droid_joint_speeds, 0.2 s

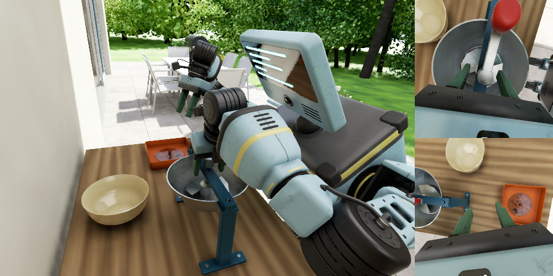R joints 147 58 -63 114 105 -106 -137, 459 -270 270, 39 15 -91, 31 -95 -2, 51. L joints 143 22 -74 98 -68 90 -8, 463 -1 202, 0 -34 -94, -100 0 0, 60. Torso joints 253. Base. Camera 660 491 544, -32 -84 -43, -94 34 4

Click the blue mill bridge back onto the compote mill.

[0.00, 0.00, 0.00, 0.00, 0.00, 0.00, 0.00, 0.54, 0.24, 0.07, 0.21, -0.25, 0.26, 0.35, -0.12, 0.38, 0.000, 0.000, 0.000, 0.00]
